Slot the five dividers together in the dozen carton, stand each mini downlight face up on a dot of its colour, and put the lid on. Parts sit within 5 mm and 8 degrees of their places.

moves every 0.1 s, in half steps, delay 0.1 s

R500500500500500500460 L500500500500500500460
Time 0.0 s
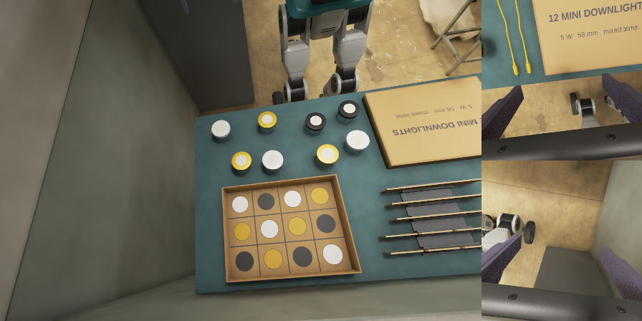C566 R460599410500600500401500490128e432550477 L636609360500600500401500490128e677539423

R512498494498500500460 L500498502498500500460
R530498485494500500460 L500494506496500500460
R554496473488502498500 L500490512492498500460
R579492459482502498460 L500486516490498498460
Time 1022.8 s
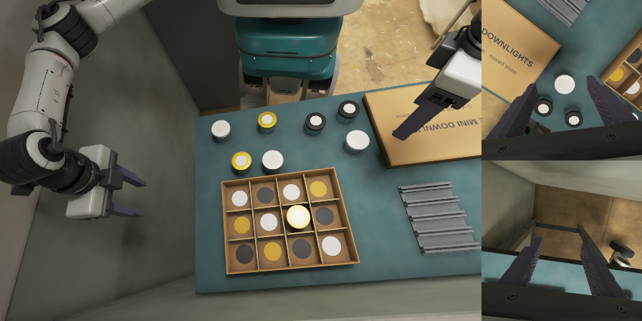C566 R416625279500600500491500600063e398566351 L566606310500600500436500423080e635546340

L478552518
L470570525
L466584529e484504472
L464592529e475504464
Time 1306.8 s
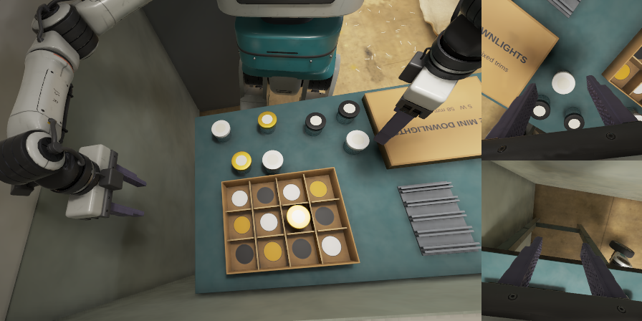C566 R416625279500600500491500600063e398566352 L563614313499600500436499423080e635548339

L512464490
L506482494
hold
L500500500
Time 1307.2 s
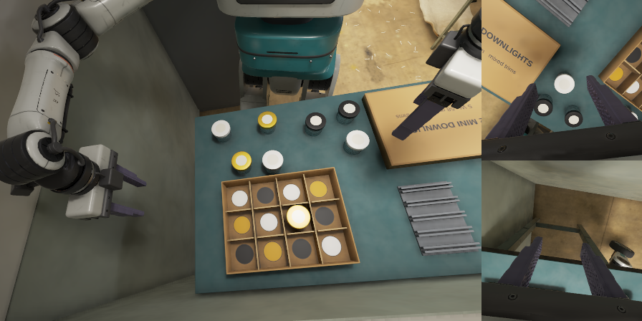C566 R416625279500600500491500600063e398566352 L566606310500600500436500423080e635546341

hold
L498502500
L494516504
L488532510
L478552518
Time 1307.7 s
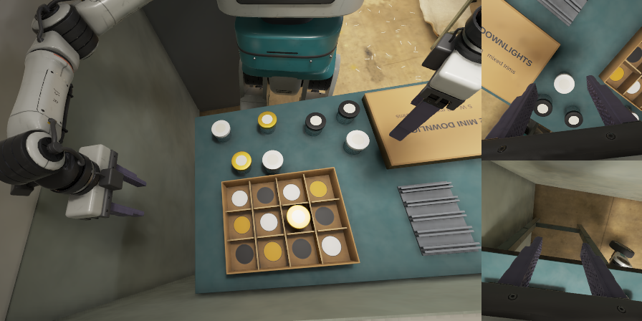C566 R416625279500600500491500600063e398566352 L566608311500600500436500423080e635546340

L470570525
L466584529
L464592529e475504464
L470586525e473504464
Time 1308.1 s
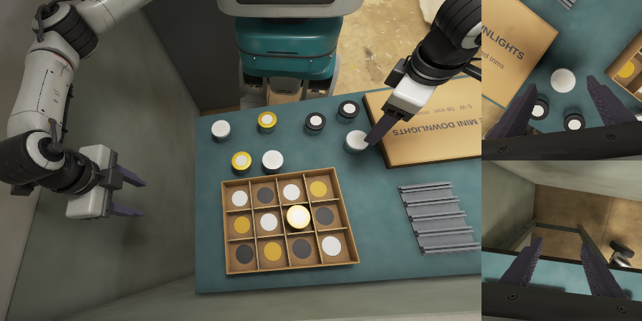C566 R416625279500600500491500600063e398566351 L559624316500600500436500423080e632548335

L478574518
L488556510
L494538504
L498520502
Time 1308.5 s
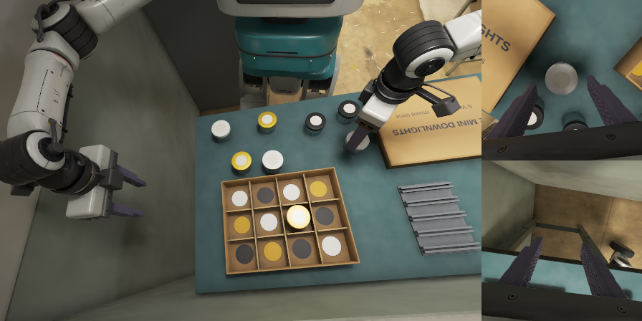C566 R416625279500600500491500600063e398566351 L555639320500600500436500423080e627550328

hold
hold
hold
hold
L504484494
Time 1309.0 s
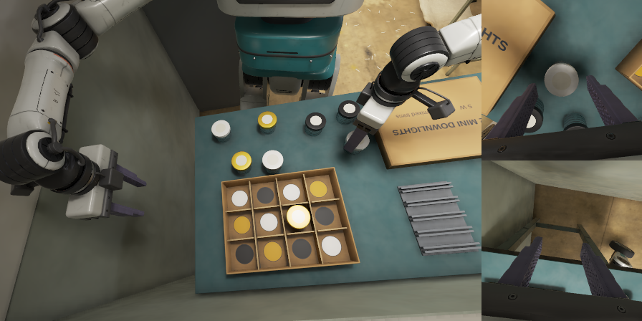C566 R416625279500600500491500600063e398566352 L555641320500600500436500423080e626551327

L510466490
L518446486
L524430482
L530416475e523484538
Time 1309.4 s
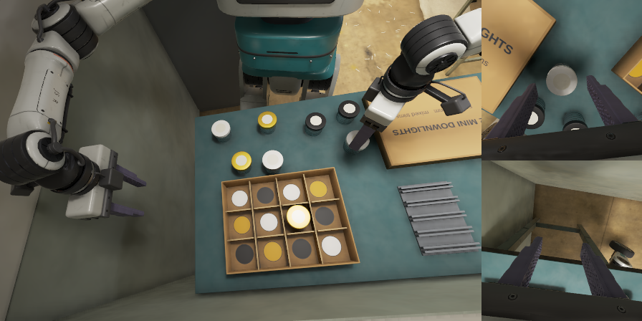C566 R416625279500600500491500600063e398566352 L557634318500600500436500423080e629550331

L532406473e521482536
L530410475e514486528
L526426480e508488518
L520446484
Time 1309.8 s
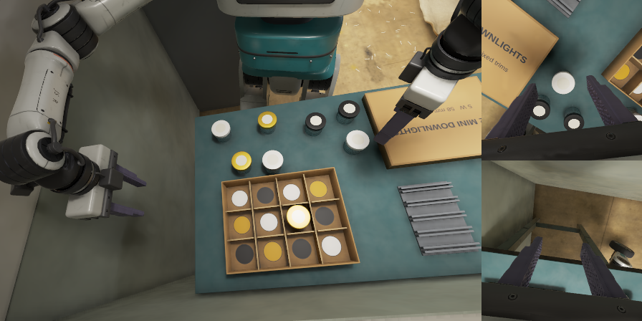C566 R416625279500600500491500600063e398566352 L563614313499600500436499423080e634547339

L512464490
L506482496
hold
hold
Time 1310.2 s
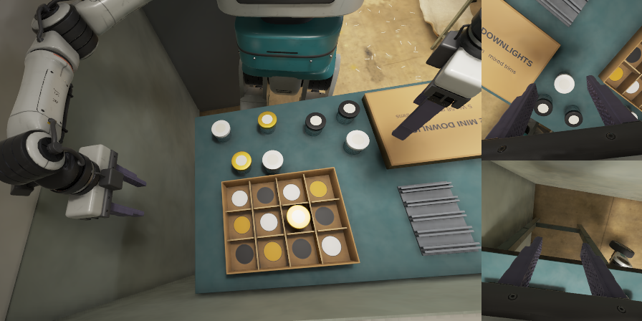C566 R416625279500600500491500600063e398566352 L566606310500600500436500423080e635546341

hold
L494516504
L486534510
L478554518
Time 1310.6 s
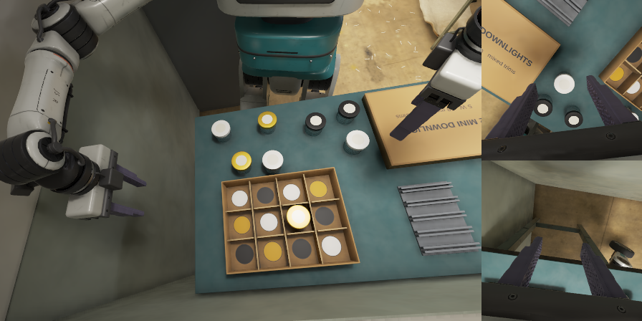C566 R416625279500600500491500600063e398566352 L566608311500600500436500423080e635546340

L470570525
L466584529e480502472
L464592529
L470586525
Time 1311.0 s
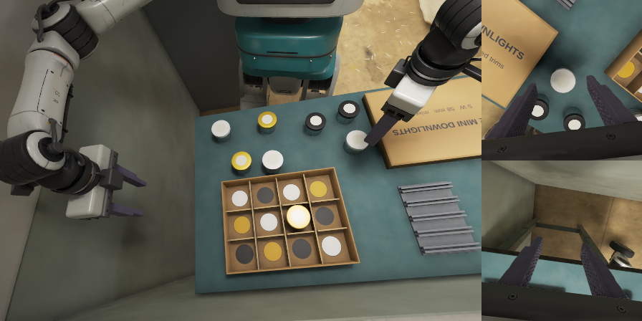C566 R416625279500600500491500600063e398566352 L559624316501600500436500423080e632547335

L480574518
L488556510
L494538506
L498520502
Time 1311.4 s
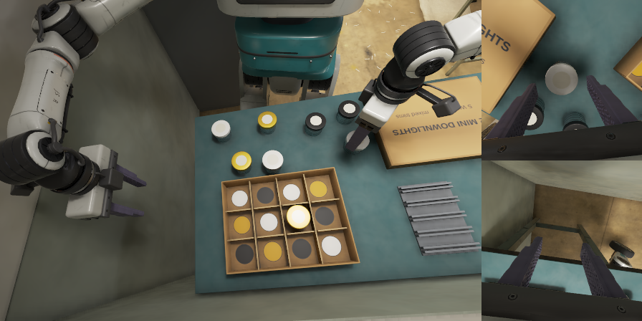C566 R416625279500600500491500600063e398566351 L555639320500600500436500423080e627550328

L500506500
hold
hold
hold
L504484496
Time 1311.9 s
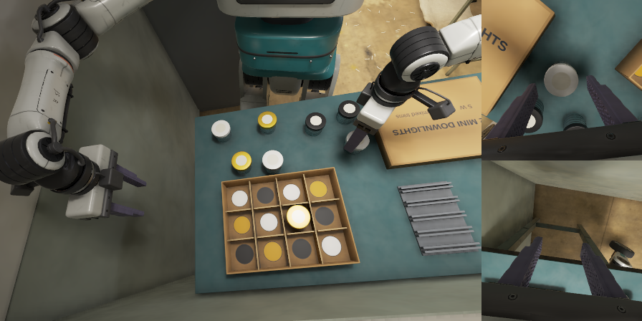C566 R416625279500600500491500600063e398566351 L555641320500600500436500423080e626551327

L510468490
L518448486e518484528
L524430482e525482536
L530414475e523486538
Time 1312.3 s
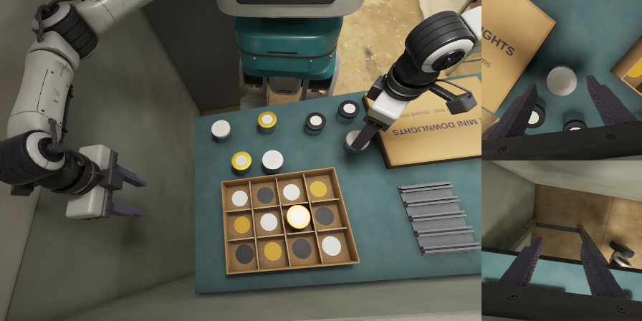C566 R416625279500600500491500600063e398566352 L558632317500600500436500423080e629550331

L532406473e521488536
L530412475
L526424480
L520444484
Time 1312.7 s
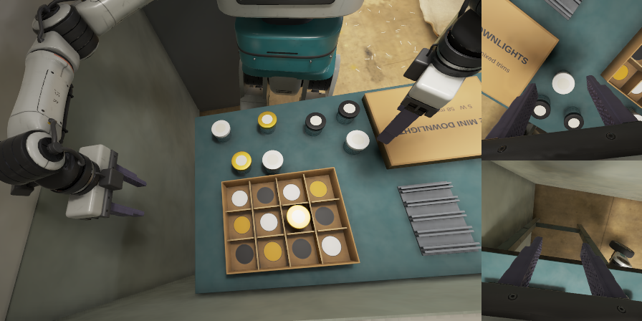C566 R416625279500600500491500600063e398566352 L564613312499600500436499423080e634547339

L512464490
L506482496
hold
hold
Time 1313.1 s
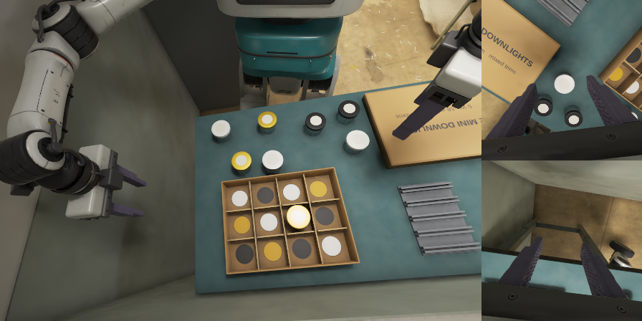C566 R416625279500600500491500600063e398566351 L566606310500600500436500423080e635546341

hold
hold
L494516504
L486534510
L476554518
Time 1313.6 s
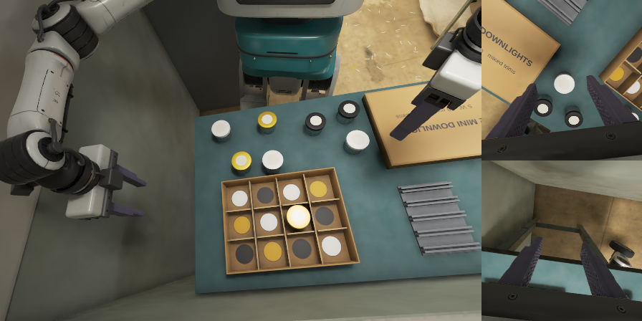C566 R416625279500600500491500600063e398566351 L566608311500600500436500423080e635546340

L470570525e486498480
L466584529
L464590529
L470586525
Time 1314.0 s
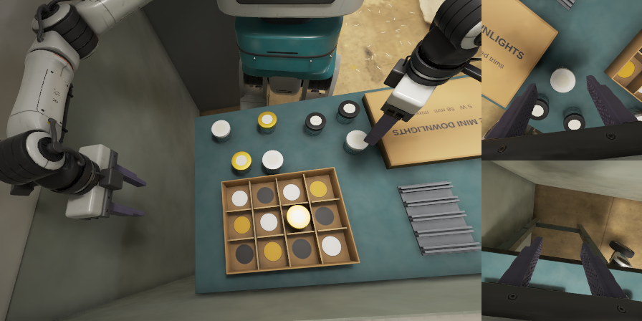C566 R416625279500600500491500600063e398566351 L559624316500600500436500423080e632547335

L480574518
L488556510
L494540504
L498520500e494502494
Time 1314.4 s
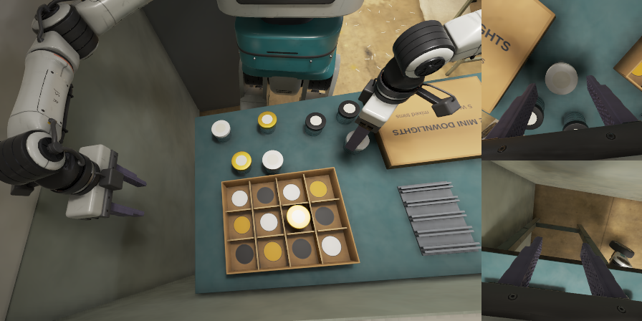C566 R416625279500600500491500600063e398566351 L555639320500600500436500423080e627550328

hold
hold
hold
L506484496
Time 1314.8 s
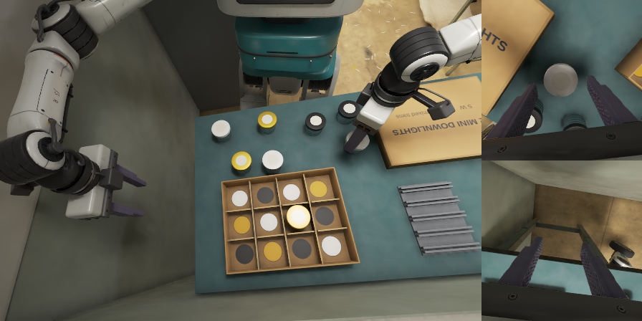C566 R416625279500600500491500600063e398566351 L555641320500600500436500423080e626550327

L510468492
L516446486
L524430480
L530414475
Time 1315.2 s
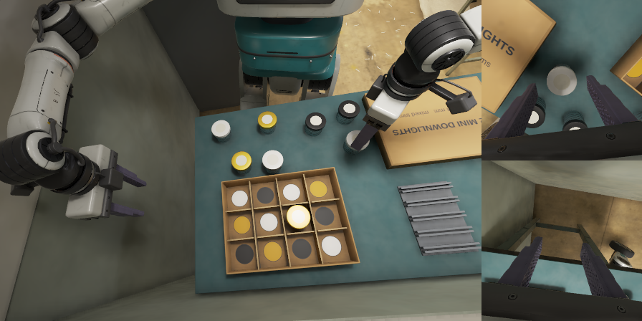C566 R416625279500600500491500600063e398566352 L558632317500600500436500423080e629549331

L532406473e521482536
L530412475
L526426480
L520446486
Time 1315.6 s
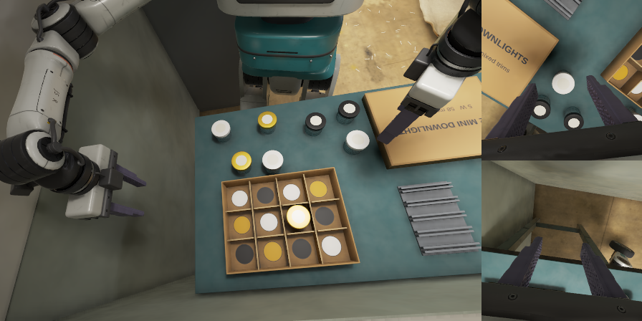C566 R416625279500600500491500600063e398566352 L564613312499600500436499423080e634547339

L512464490
L506482494
L502494498
hold
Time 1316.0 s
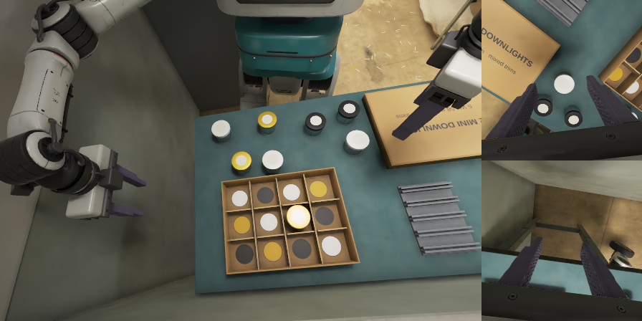C566 R416625279500600500491500600063e398566352 L566606310500600500436500423080e635546341

hold
L494516504
L486534510
L478554518
L470570525e486500480
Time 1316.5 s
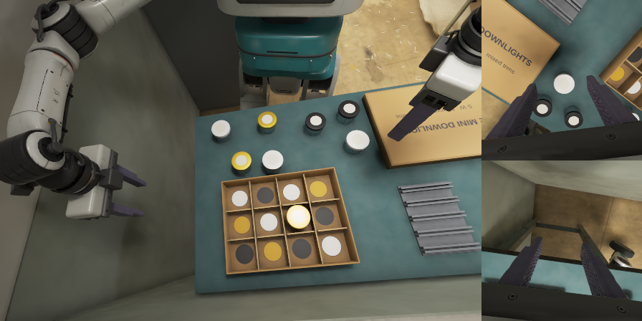C566 R416625279500600500491500600063e398566352 L565609311500600500436500423080e635546340

L466584529
L465592531500500500500
L470586525
L480574518
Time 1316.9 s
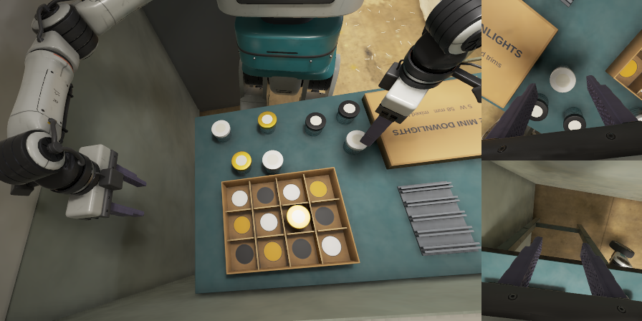C566 R416625279500600500491500600063e398566352 L558627317501600500436500423080e630547333

L488556510
L494538506
L498520500
L500506500
